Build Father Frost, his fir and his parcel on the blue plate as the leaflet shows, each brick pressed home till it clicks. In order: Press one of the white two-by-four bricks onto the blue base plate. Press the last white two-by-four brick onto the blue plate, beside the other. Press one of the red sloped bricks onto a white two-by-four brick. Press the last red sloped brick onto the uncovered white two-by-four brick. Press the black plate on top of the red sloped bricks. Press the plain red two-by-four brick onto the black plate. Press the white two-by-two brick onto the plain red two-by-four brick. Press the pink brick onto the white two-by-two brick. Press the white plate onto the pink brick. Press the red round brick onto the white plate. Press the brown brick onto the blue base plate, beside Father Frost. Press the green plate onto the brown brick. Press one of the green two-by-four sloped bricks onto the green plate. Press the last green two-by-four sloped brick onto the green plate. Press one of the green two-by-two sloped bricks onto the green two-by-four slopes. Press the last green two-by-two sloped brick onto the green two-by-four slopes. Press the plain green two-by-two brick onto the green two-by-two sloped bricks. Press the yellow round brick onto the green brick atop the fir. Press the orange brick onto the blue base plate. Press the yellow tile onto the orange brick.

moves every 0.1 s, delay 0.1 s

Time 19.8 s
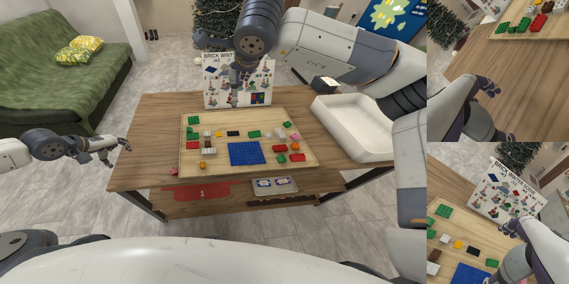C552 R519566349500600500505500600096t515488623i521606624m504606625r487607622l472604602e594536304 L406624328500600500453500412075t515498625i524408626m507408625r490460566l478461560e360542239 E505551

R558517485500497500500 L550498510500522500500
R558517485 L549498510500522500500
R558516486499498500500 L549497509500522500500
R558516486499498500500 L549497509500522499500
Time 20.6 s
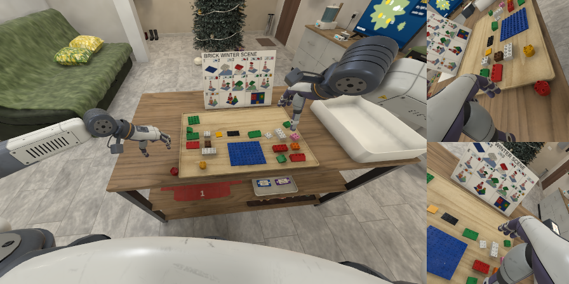C552 R564579338499600500499500600096t515488623i521606624m504606625r487607622l472604602e631549271 L444622335500600500412500453075t515498625i524408626m507408625r490460566l478461560e364565265 E505551

R557516485500497499500 L549499509500522500500
R558516485 L547500509500521500500
R558517485500498500500 L543504508500520500500
R558516486500498500500 L534508506500515500500
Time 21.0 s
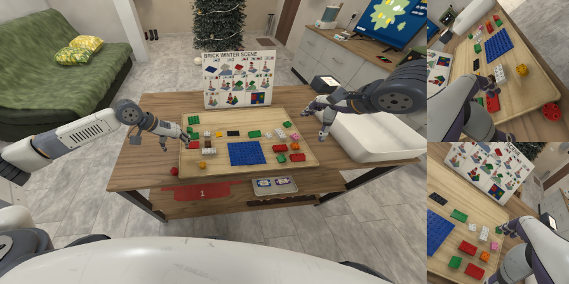C552 R586585332500600500496500600096t515488623i521606624m504606625r487607622l472604602e639552248 L463622338500600500402500480075t515498625i524408626m507408625r490460566l478461560e374574282 E505551

R557516486500498500500 L524511504500510500500
R554515486500498500500 L512508502500505500500
R550514486500498500500
R539511490500498500500
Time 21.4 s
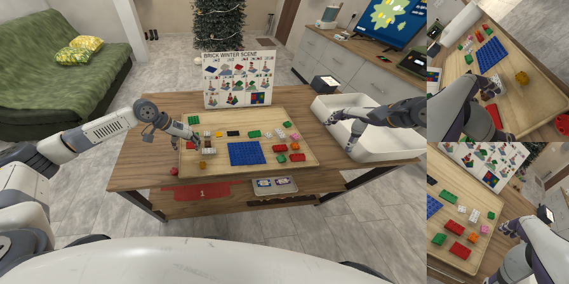C552 R607591327500600500493500600096t515488623i521606624m504606625r487607622l472604602e641552228 L471625340500600500400500493075t515498625i524408626m507408625r490460566l478461560e382579291 E505551

R528508493
R514505497
hold
R500500500
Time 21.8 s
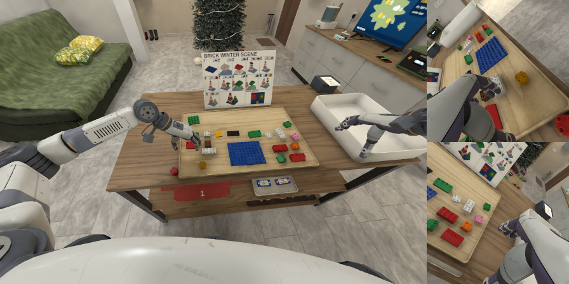C552 R617594324500600500491500600096t515488623i521606624m504606625r487607622l472604602e641551221 L471625340500600500400500493075t515498625i524408626m507408625r490460566l478461560e383580291 E505551

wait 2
L499504504500502500500
L497507508500504500500
L497509507
L499509503
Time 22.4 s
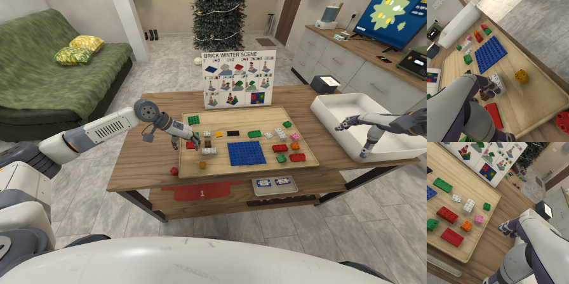C552 R617594324500600500491500600096t515488623i521606624m504606625r487607622l472604602e641551221 L470626341500600500400500495075t515498625i524408626m507408625r490460566l478461560e383580292 E505551

L500512500
L500515500
L500515500
L500513500
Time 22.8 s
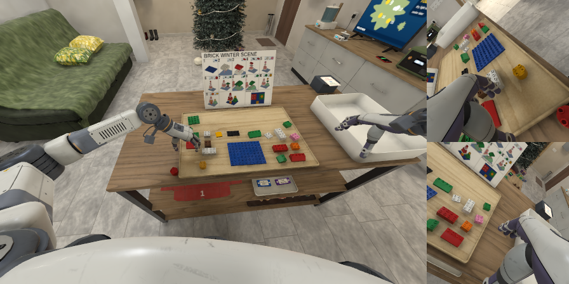C552 R617594324500600500491500600096t515488623i521606624m504606625r487607622l472604602e641551221 L470631342500600500400500496075t515498625i524408626m507408625r490460566l478461560e384582292 E505551

hold
L500503500
hold
hold
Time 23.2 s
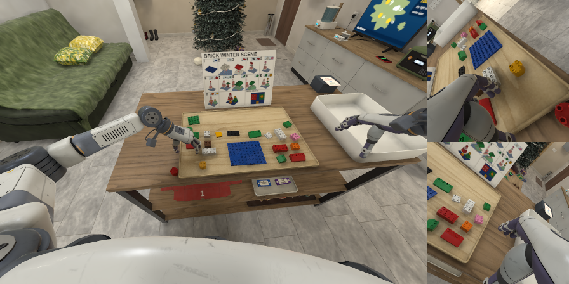C552 R617594324500600500491500600096t515488623i521606624m504606625r487607622l472604602e641551221 L470634342500600500400500496075t515498625i524408626m507408625r490460566l478461560e384583291 E505551

L500491500
L500482500e497490502
L500476500
L500478500
L500485500
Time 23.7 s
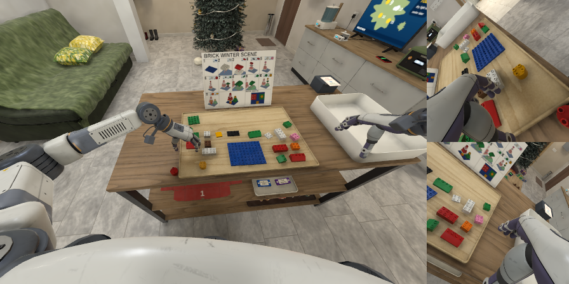C552 R617594324500600500491500600096t515488623i521606624m504606625r487607622l472604602e641551221 L470629342500600500400500496075t515498625i524408626m507408625r490460566l478461560e384581292 E505551

hold
hold
hold
L506499500
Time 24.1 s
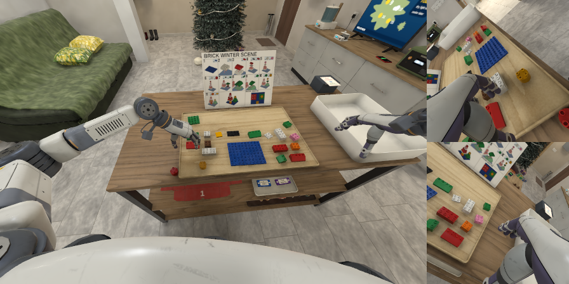C552 R617594324500600500491500600096t515488623i521606624m504606625r487607622l472604602e641551221 L470625342500600500400500496075t515498625i524408626m507408625r490460566l478461560e383579292 E505551

L514497500
L528493501
L540491501500499500500
L547494502
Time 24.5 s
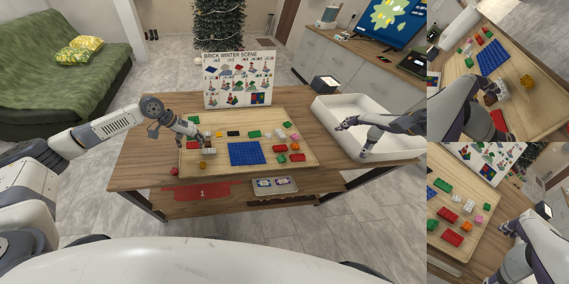C552 R617594324500600500491500600096t515488623i521606624m504606625r487607622l472604602e641551221 L475624342500600500400500496075t515498625i524408626m507408625r490460566l478461560e386580295 E505551

L547500501500498500500
L537506501
L524509500
L511507500
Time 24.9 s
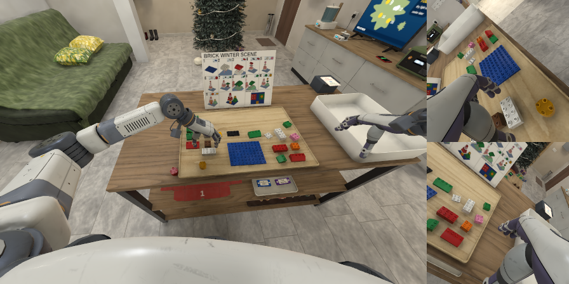C552 R617594324500600500491500600096t515488623i521606624m504606625r487607622l472604602e641551221 L493624342500600499400500494075t515498625i524408626m507408625r490460566l478461560e397583303 E505551

L504503500
hold
L500500500
R500500500
L500508500
L500523501e500506497
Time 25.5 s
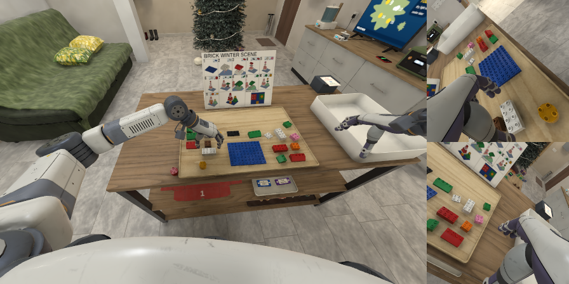C552 R617594324500600500491500600096t515488623i521606624m504606625r487607622l472604602e641551221 L495625342500600500400500494075t515498625i524408626m507408625r490460566l478461560e400584304 E505551

L500531501
L500528501
L500519501
L500514500
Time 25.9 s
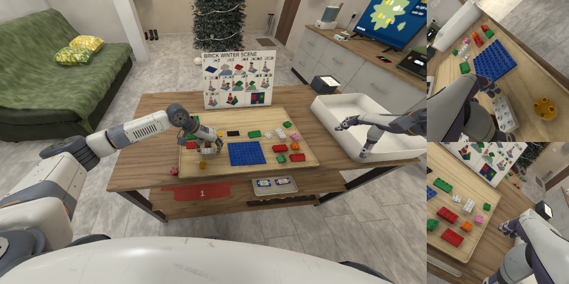C552 R617594324500600500491500600096t515488623i521606624m504606625r487607622l472604602e641551221 L495634343500600500400500494075t515498625i524408626m507408625r490460566l478461560e400587303 E505551

L500509500
hold
Lm500500501
Lt500494500i500502500m500503500r500500499l500500499
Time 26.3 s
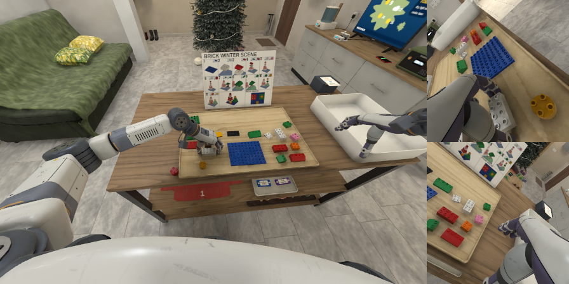C552 R617594324500600500491500600096t515488623i521606624m504606625r487607622l472604602e641551221 L495637343500600500400500494075t515498625i524408626m506409625r490460566l478461560e401589303 E505551

Lt500489500i500505500m500505500r500500497l501500497
L499502500t501481500i500509501m500510500
L499498500t502466497i499516500m499518498r500500497l501500497
L499494500t503456490i499523497m499522495r500500497l501500497
L500494500t503461490m499522495
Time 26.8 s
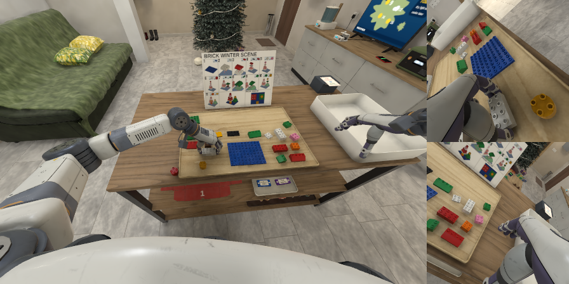C552 R617594324500600500491500600096t515488623i521606624m504606625r487607622l472604602e641551221 L495637343500600500400500494059t516489625i523414626m506415625r490460563l479461557e401588303 E505551

L500495500t503459488i499523496m500524494r500500497l500500498
Lr500500497l500500498
Lt502458488i498522497l500500498
Lr500499498l500499498
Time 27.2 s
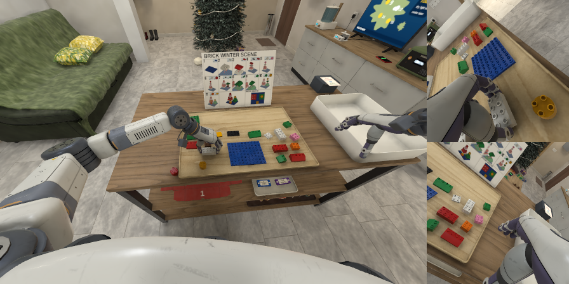C552 R617594324500600500491500600096t515488623i521606624m504606625r487607622l472604602e641551221 L495635343500600500400500494057t516488625i524416625m507416625r490460560l479461554e401588303 E505551

L500499500
L500496500
L500491500r500499499l500499499
L500484500
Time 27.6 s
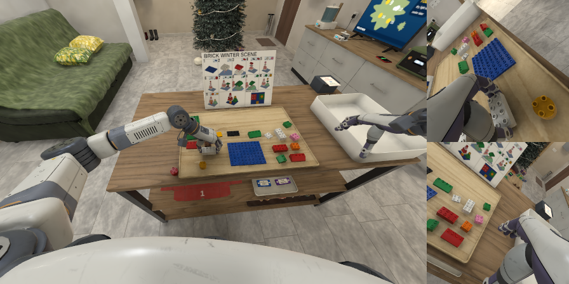C552 R617594324500600500491500600096t515488623i521606624m504606625r487607622l472604602e641551221 L495635343500600500400500494057t515488625i524416625m507416625r490459558l479460552e400588303 E505551

L500480500
L500484500r499499499l500499499
hold
hold
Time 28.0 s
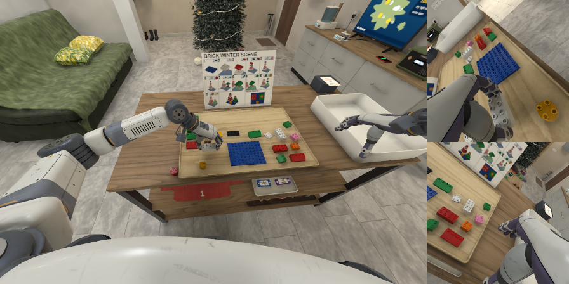C552 R617594324500600500491500600096t515488623i521606624m504606625r487607622l472604602e641551221 L495628343500600500400500494057t515488625i524416625m507416625r490458557l478458551e400585304 E505551

hold
L505500500
L513499500
L526497499
L537496499
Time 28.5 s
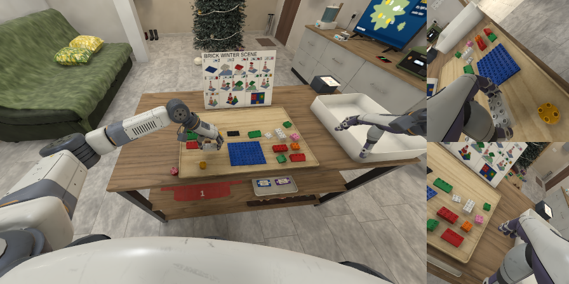C552 R617594324500600500491500600096t515488623i521606624m504606625r487607622l472604602e641551221 L497628343500600500400500494057t515488625i524416625m507416625r490458556l478458551e402585305 E505551

L547496498
L551497498e540500519
L548504498
L542511499
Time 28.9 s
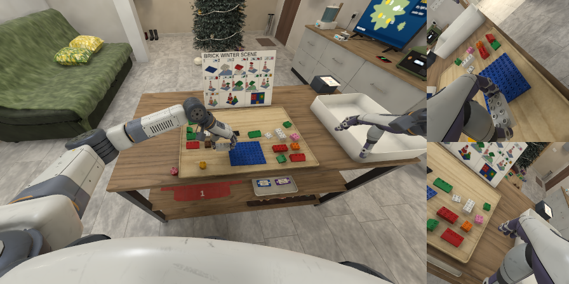C552 R617594324500600500491500600096t515488623i521606624m504606625r487607622l472604602e641551221 L513627342500600499400500494057t515488625i524416625m507416625r490458556l478458551e414586311 E505551

L529516499
L519514499
L508508499
hold
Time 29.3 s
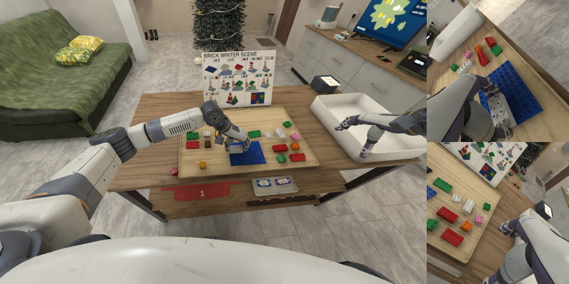C552 R617594324500600500491500600096t515488623i521606624m504606625r487607622l472604602e641551221 L525631342500600499400500494057t515488625i524416625m507416625r490458556l478458551e425588314 E505551

L500500500
hold
hold
L499506499
L498511499
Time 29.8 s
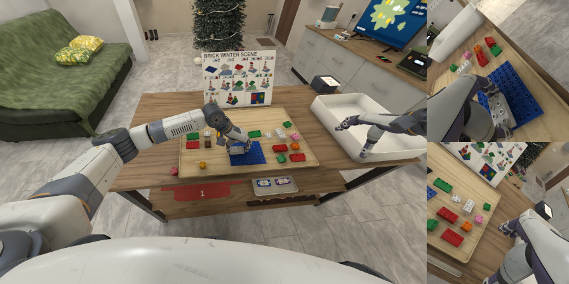C552 R617594324500600500491500600096t515488623i521606624m504606625r487607622l472604602e641551221 L526632342500600500400500494057t515488625i524416625m507416625r490458556l478458551e426589314 E505551

L499510500
L502504503
L502503504
hold
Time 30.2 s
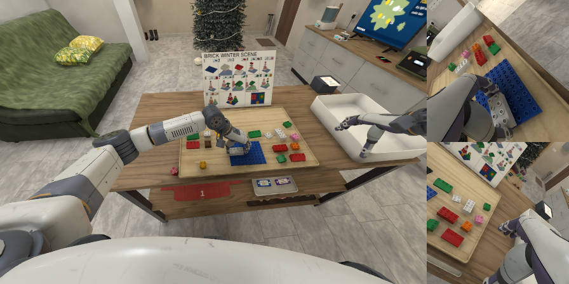C552 R617594324500600500491500600096t515488623i521606624m504606625r487607622l472604602e641551221 L527634342500600500400500494057t515489625i524416625m507417625r490458556l478458551e426590314 E505551

L498503501
L497503498
L498503496
L501503496
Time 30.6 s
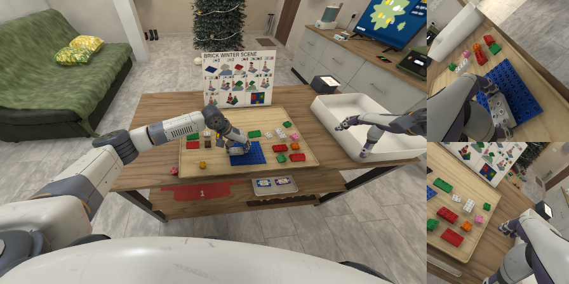C552 R617594324500600500491500600096t515488623i521606624m504606625r487607622l472604602e641551221 L526634342501600500400501494057t515489625i523416625m507417625r490458556l478458551e426590313 E505551

L502503500
L502503503500500501500
L501503503
L500505501
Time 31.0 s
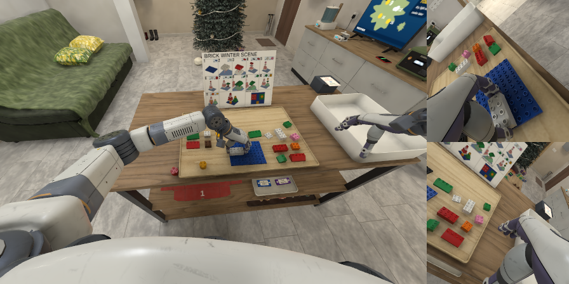C552 R617594324500600500491500600096t515488623i521606624m504606625r487607622l472604602e641551221 L527634342501600500400501494057t515489625i524417625m507417625r490458556l478458551e426590314 E505551

L499510500
L499516500
L499521500
L499525500
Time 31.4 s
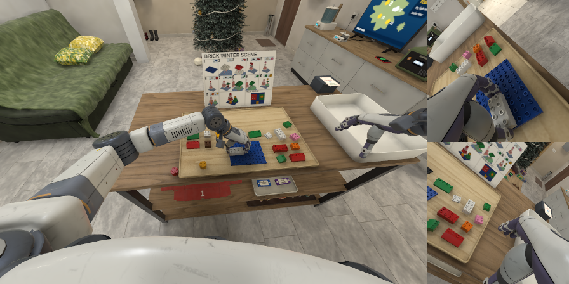C552 R617594325500600500491500600096t515488623i521606624m504606625r487607622l472604602e642551222 L527635343502600501400502494057t515490625i524417625m507418625r490458556l478458551e426591314 E505551

L499526500
L498525501
L498520501
L498516501
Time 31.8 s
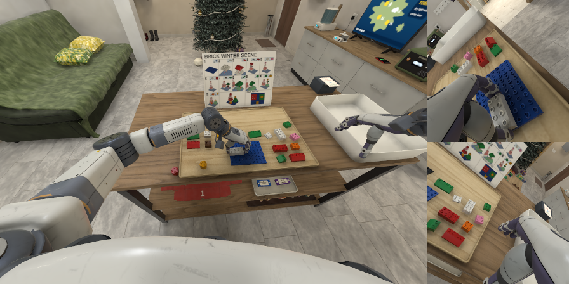C552 R617594325500600501491499600096t515488623i521606624m504606625r487607622l472604602e642551222 L527635343505600501400505494057t515491625i524418625m507419624r490458556l478458551e426592314 E505551

L498515500
hold
hold
L499523500
L499529501
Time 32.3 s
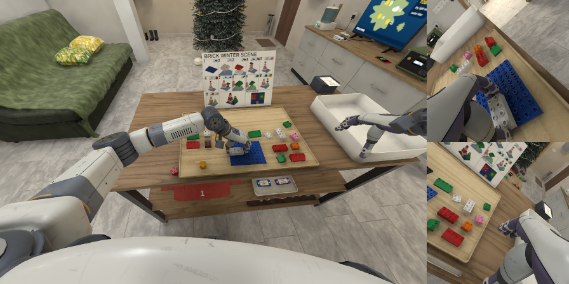C552 R617594325500600500491500600096t515488623i521606624m504606625r487607622l472604602e641551222 L527635343504600500400504494057t515491625i523418625m507419624r490458556l478458551e426592313 E505551

L498530500
L498529501
L498525501
L498521501
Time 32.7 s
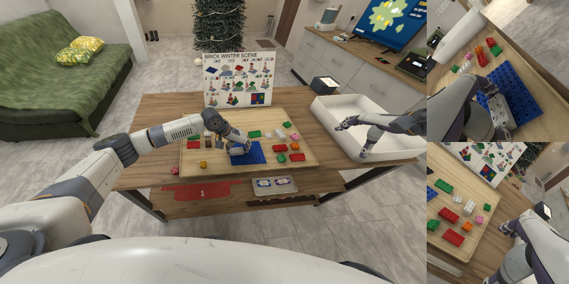C552 R617594325500600501491499600096t515488623i521606624m504606625r487607622l472604602e642551222 L528635343506600501400506494058t515492625i523419624m507420624r490458556l478458551e426593314 E505551

L498520500
hold
L498520500
hold
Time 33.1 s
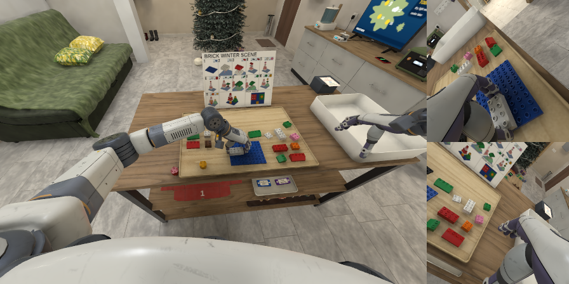C552 R617594325500600500491500600096t515488623i521606624m504606625r487607622l472604602e642551222 L527635343505600501400505494058t515492625i523419625m507420624r490458556l478458551e426592313 E505551

hold
L498513500e503497502
L498507500e502493504
L498500501e502492504
L498495500
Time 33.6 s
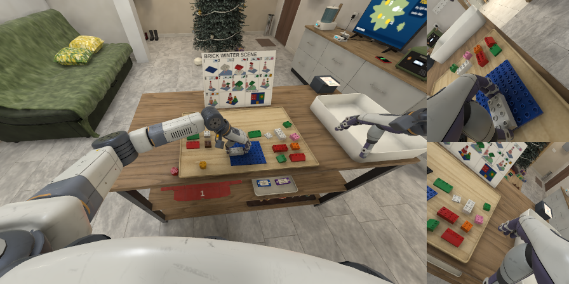C552 R617594324500600500491500600096t515488623i521606624m504606625r487607622l472604602e641551221 L527635342503600500400503494058t515491625i523418625m507419624r490458556l478458551e425591313 E505551

L499494500
hold
hold
hold
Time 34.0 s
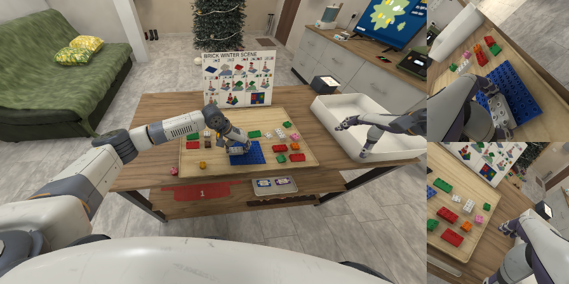C552 R617594324500600500491500600096t515488623i521606624m504606625r487607622l472604602e641551221 L526634342500600500400500494057t515490625i523418625m507418625r490458556l478458551e426590314 E505551

L500502500
L500506500
L500512500
L500518500
